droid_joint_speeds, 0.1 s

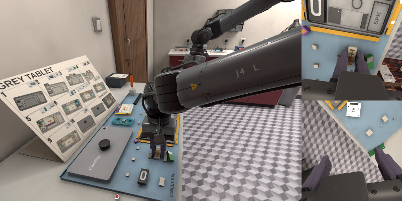R joints -58 -6 12 123 -35 -52 -30, 109 -212 144, 18 21 -96, 76 -65 0, 94. L joints -10 22 -32 87 -30 -63 -34, 258 173 28, -1 0 -100, -99 14 0, 20. Torso joints 727. Base. Camera 254 511 395, 7 -88 -47, -100 -8 -1

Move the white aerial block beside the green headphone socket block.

[0.00, 0.00, -0.01, 0.00, 0.01, 0.00, -0.01, 0.00, -0.12, 0.03, 0.15, 0.30, -0.18, -0.18, 0.09, 0.77, 0.000, 0.000, 0.000, 0.00]
